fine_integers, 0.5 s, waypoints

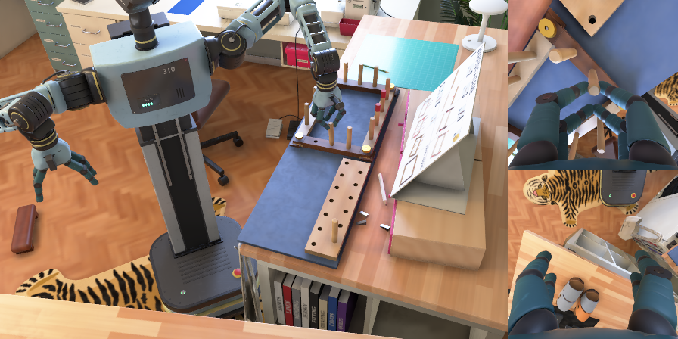R 400 -301 1218, 0 0 -100, 0 100 0, 112, tips 19 -66 131, 19 66 131, -19 66 131, -19 -66 131. L 259 474 1037, 1 4 -100, 4 -100 -4, 7, tips 19 11 131, 19 -12 130, -19 -5 128, -19 6 128. Base. Camera 1402 -99 2049, -70 19 -69, 34 94 -9
40046,-30073,121798,-8,-31389,12,11170,1857,-6589,13114,1857,6577,13118,-1857,6574,13119,-1857,-6574,13120,25919,47399,103742,-31012,-607,-130,709,1911,1116,13056,1857,-1213,12968,-1857,-507,12812,-1857,571,12815,0,0,0

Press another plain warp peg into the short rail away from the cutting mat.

40049,-30088,121801,-6,-31394,27,11170,1857,-6583,13116,1857,6567,13123,-1857,6567,13123,-1857,-6567,13123,25847,48046,102052,-31829,-623,-183,0,1912,-510,12314,1657,1122,11770,-1857,1144,11861,-1857,-1131,11814,-2,-9,-3
